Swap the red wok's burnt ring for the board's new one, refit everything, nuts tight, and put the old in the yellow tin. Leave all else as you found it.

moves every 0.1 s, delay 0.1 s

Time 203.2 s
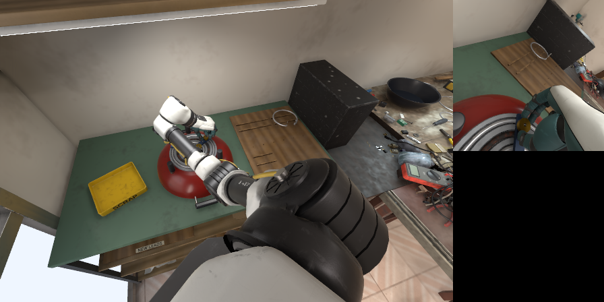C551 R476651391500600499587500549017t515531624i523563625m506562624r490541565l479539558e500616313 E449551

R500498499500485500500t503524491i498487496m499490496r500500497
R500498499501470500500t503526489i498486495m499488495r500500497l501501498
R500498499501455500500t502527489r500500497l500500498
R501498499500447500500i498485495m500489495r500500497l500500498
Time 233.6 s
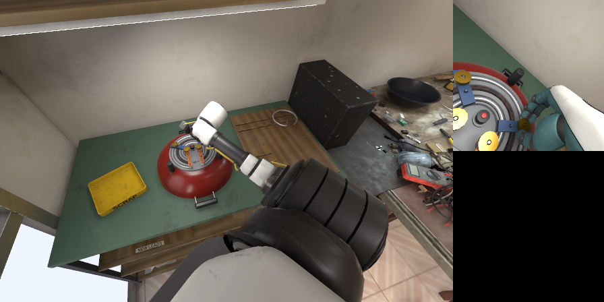C551 R476650391501600501445500584016t515531624i524563625m506562624r490541557l479540552e547615316 E449551

R499498499499452501500
R499498499499455501500
R499498499500456501500t501514496r500502499
R500498499500455500500t501512496i499493498m500495498
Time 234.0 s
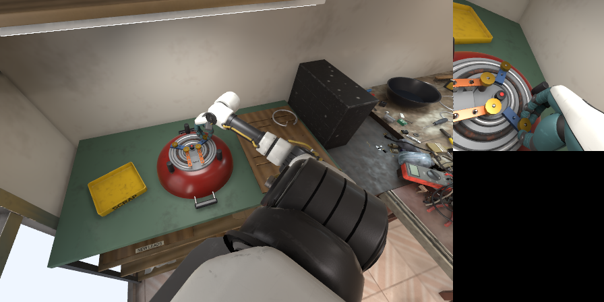C551 R476650391501600500405500533016t515531624i524563625m506562625r490542556l478541551e550605325 E449551

R500498499500454500500t501511497m501496499
R500498499500452500500
R500498499500450500500
R499498498500454500500
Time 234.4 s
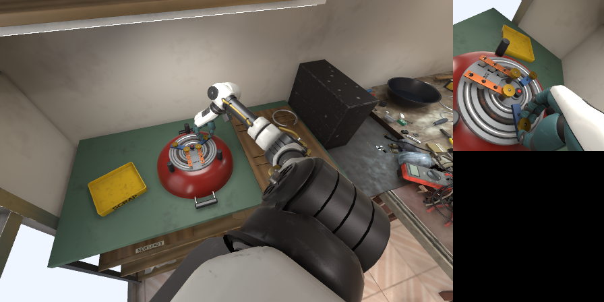C551 R476650391500600501405500469017t515531624i524563625m507563625r490543556l478541551e532602332 E449551

R499498498500462500500
R500498497500476500500t500514496i498492498m499495498
R500498497500489499500t500515495i498491497m499494497
Rt500517495
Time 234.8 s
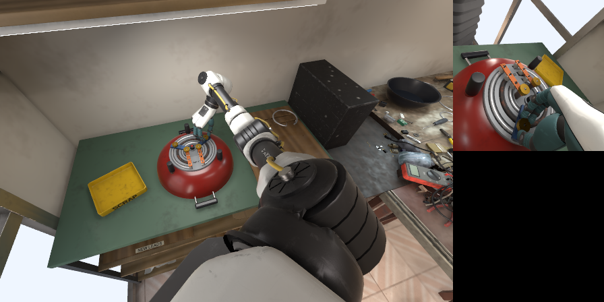C551 R476650391499600500429499430017t516530624i524563625m506561625r490543556l478541551e517597336 E449551

Rm500495498
hold
R501497498501502500500t500510497i499495499m500497499
R501497498501505500500t500502500i500499500m500499500
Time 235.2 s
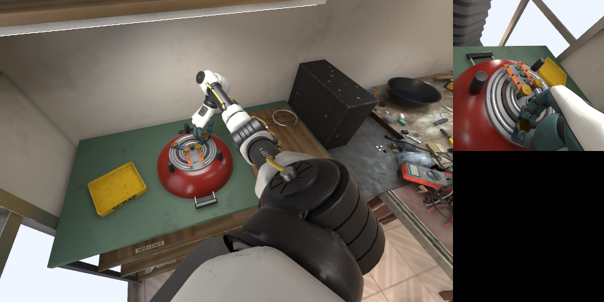C551 R476650391500600500429500429017t515530624i523562625m506561624r490543556l478541551e517597336 E449551

R501496499501514500500t500498500i500502500m500502500
R501496499501529499500t500497500i500504500m500504500
R501496498500541500500t500497500i500504500
R501497498500546500500
